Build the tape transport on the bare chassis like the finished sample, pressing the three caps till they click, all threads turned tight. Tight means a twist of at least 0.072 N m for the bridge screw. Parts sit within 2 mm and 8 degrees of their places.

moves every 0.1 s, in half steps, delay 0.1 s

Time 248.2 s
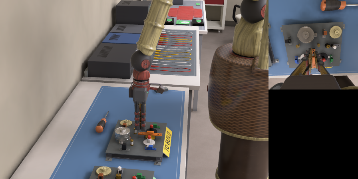C524 R507694592500600500516500599008e551531611

R502500500
hold
hold
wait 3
R504496504
hold
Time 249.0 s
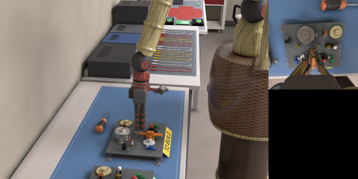C524 R507695592500600500516500599008e550532611

hold
hold
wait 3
R502498502
R502500500
R502500500
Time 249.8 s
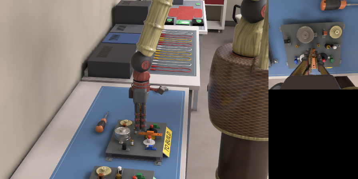C524 R507695593500600500516500599008e550532611

R504500500
R504500502
R504502502
R502502502
R502502500
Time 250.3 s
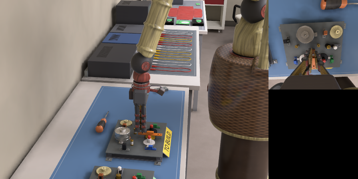C524 R507696593500600500516500599008e550533611

R502502500
hold
R502500502
hold
hold
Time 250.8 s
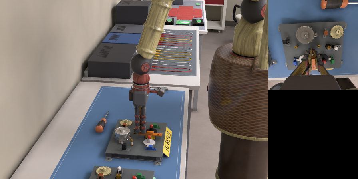C524 R507698593500600500516500599008e549534611

hold
R504498500
R504500500
R502502502
R502500502
hold
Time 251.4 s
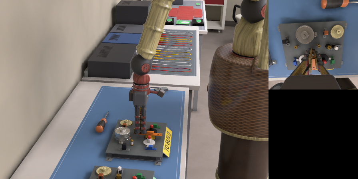C524 R507698593501600500515500599008e549534611

hold
R502500500500500500510
R502500500500500500506
hold
hold
hold
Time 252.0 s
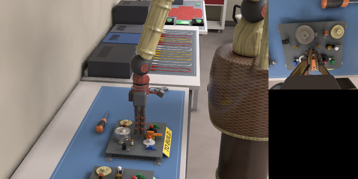C524 R507699592501600500515499599014e549535610

R504496502
R504486502
R504470502
R503454514500502502506
R510446537500508500500
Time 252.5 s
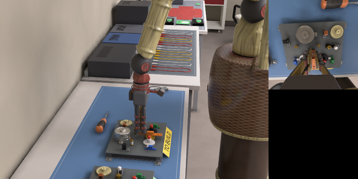C524 R507696593501600500515500599014e550533611

R517450569500518500500
R521466601500526500500
R526482621500530500500
R528492625500530500500
R528496625500530500500
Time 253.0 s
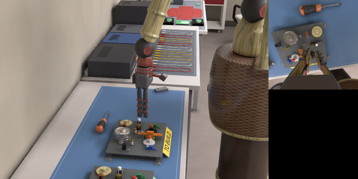C524 R511686612500600500532500595020e554522625

R528498625502532498500
R528498625502532498500
R530498626502530500500
R530498626502530500500
R528498627502532500500
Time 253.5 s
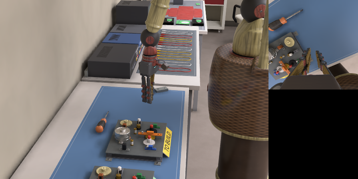C524 R518686645500600499557501582020e556519645

R528498627502532500500
R528498627504532498500
R528498625504532498500
R528498625502530498500
R528500625502530500500
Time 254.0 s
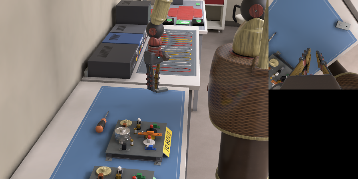C524 R525686678500600499579501562020e560519667

R528500627502532500500
R528510623502530500500
R526526615502528498500
R522542593504524498500
R513554563504516500500
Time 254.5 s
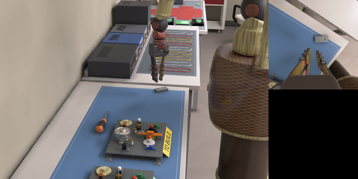C524 R532689709500600498592501538020e565523687

R506552532502508500500
R503540512
R502522502
R502510498
R502504498
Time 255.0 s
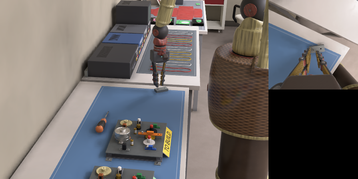C524 R533701719500600499595500531020e563534696

hold
hold
hold
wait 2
R500498496
hold
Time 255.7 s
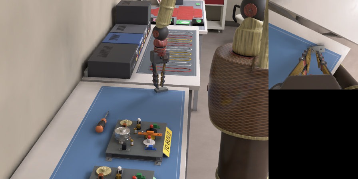C524 R533701719500600499595500531020e562534696

hold
hold
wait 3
R502508496502500500500
R502518496
R502522496
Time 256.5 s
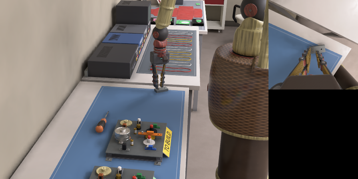C524 R533703718500600500595500531020e562535696

R498514500
R500506500
hold
R502502500500500500490
R502502498500500500490
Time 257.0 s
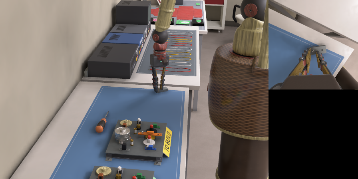C524 R533706718500600500595500531020e560538697

R502502498500500500490
hold
hold
R504500498500500500485
hold
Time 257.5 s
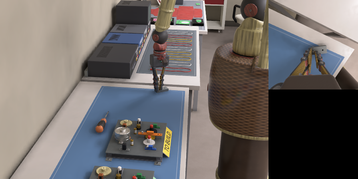C524 R533706718500600500595500531011e560538697

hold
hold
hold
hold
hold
